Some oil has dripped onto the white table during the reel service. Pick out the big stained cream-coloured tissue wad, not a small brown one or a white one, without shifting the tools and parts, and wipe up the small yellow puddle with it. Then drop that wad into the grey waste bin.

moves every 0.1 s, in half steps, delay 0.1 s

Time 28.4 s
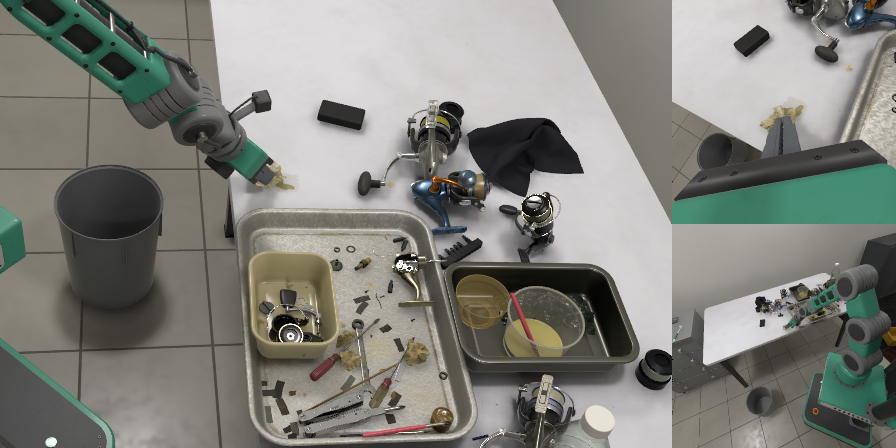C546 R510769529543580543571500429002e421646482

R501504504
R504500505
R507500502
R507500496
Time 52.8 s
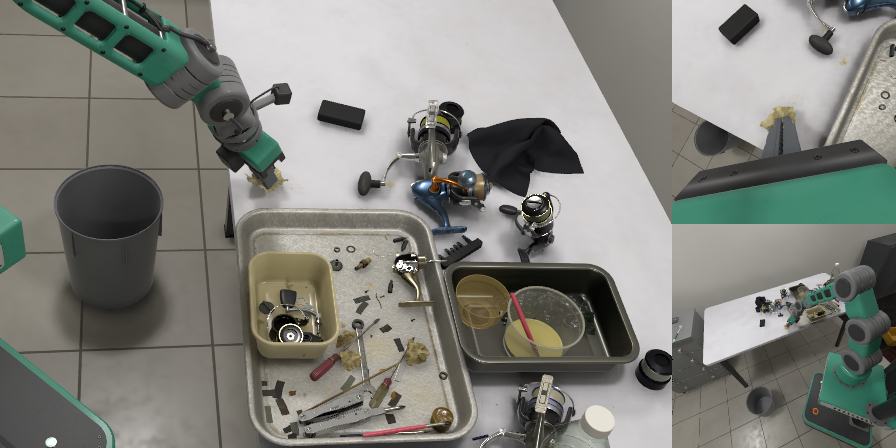C546 R510766527532589532571500429002e421647483

R463464575509500492500
R460472580509500492500
R468482565508500494500
R480488545
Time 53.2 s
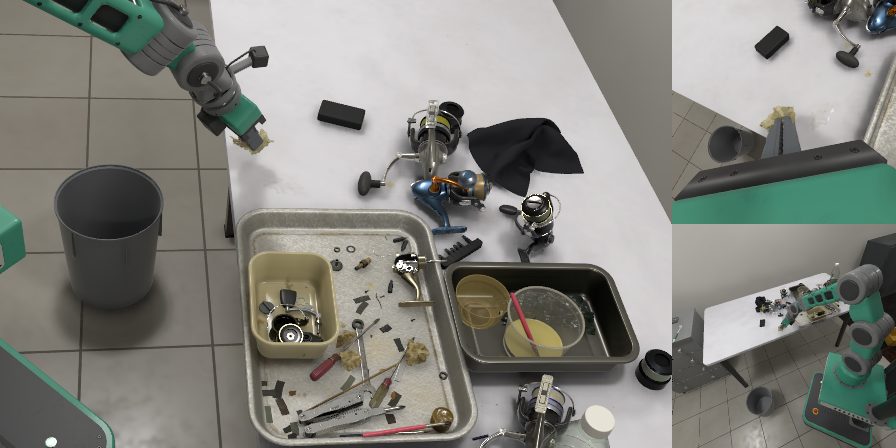C546 R503760542537585537571500429002e413644485

R489494522503498497500
R496496508
hold
hold
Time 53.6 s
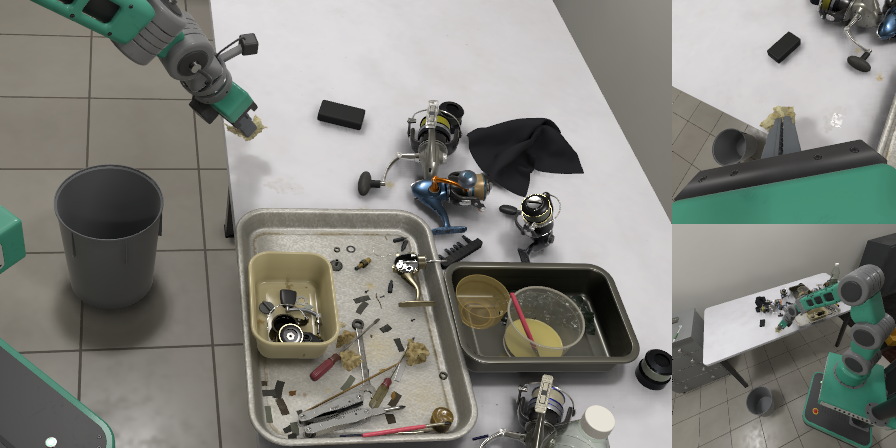C546 R500758546538584539571500430002e410643486

R492500512500498500500
R478500526502494499500
R458500550504490499500
R442500568504486499500
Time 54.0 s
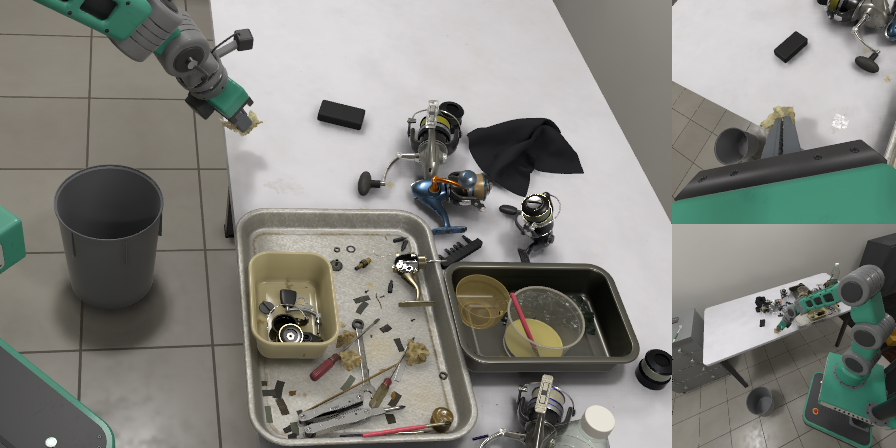C546 R498758549538583540573500431002e410643487

R430506581504482499500
R425514585504480499500
R428530583506478498500
R433546579506478498500
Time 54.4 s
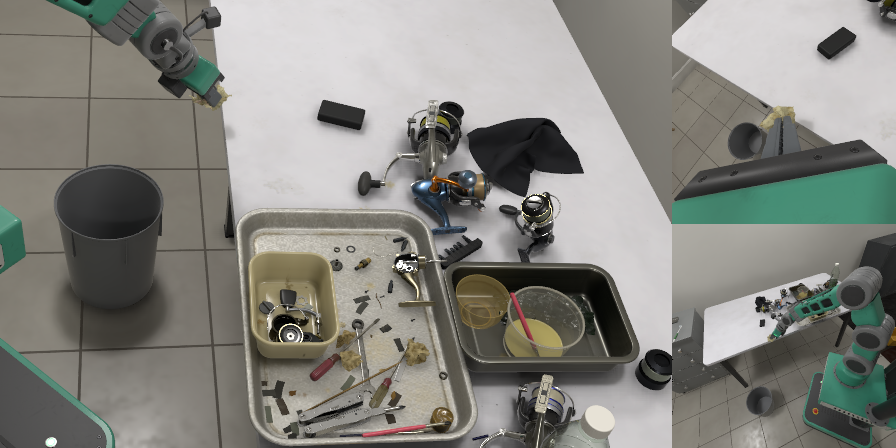C546 R483760566533582547581501441002e407643490

R439566571507480499500e531522547
R447578562507480499500e540532552
R452590555507480499500e547544557
R454594551506480498500e547554557
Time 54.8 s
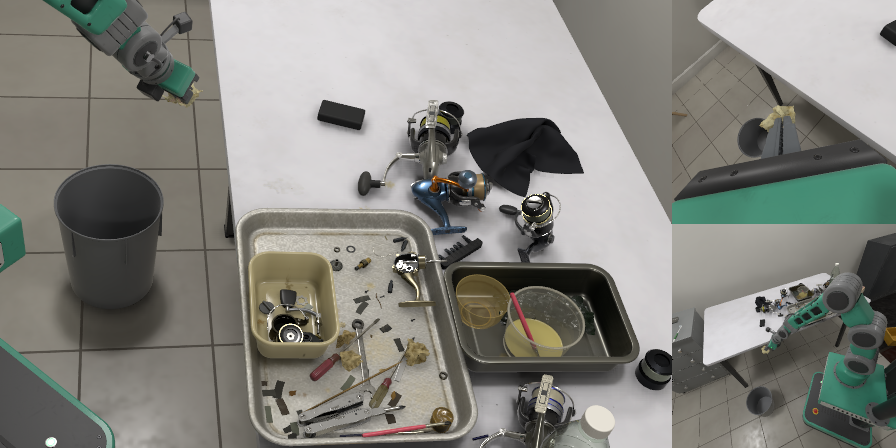C546 R471774580526579555589503454002e412647499

R455592550507480496500e546558558
R455596550507480499500e545566561
R458594550507480499500e541572559
R459592547506480498500e536576559
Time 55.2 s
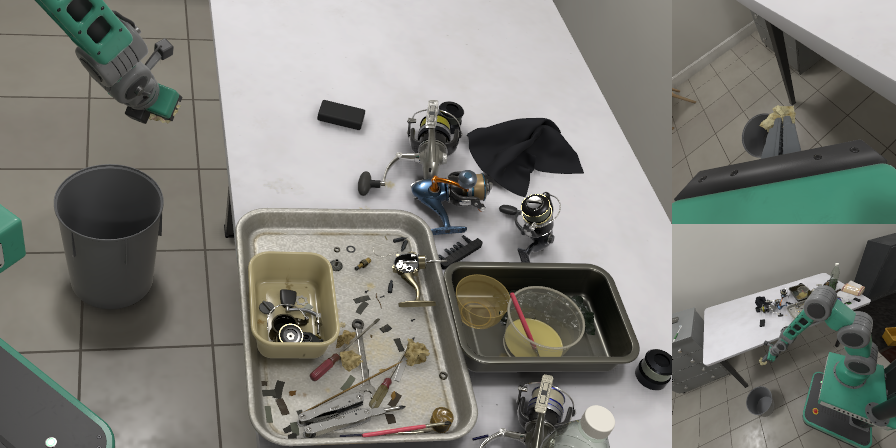C546 R461794591519577561594503467002e421659512

R457594548507480496500
R457594548509482498500
R457596548507482499500
R457594548506480498500
